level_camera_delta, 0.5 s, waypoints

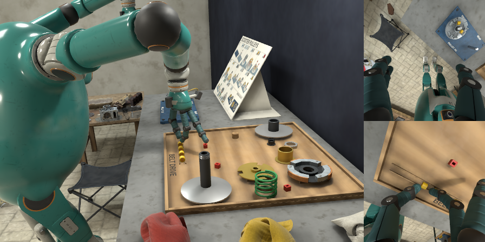R -28 395 966, 0 100 0, 60 0 -80, 58, tips 0 -15 146, 12 102 130, -12 16 147. L -223 157 1469, 0 100 0, 66 0 -75, 126, tips 0 75 145, 12 -74 147, -12 -74 147. Base. Camera 441, -2 34 94, 100 7 0

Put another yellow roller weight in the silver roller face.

R500516500500502500501t500500500i500502498m500500500 L500500500 B500500500
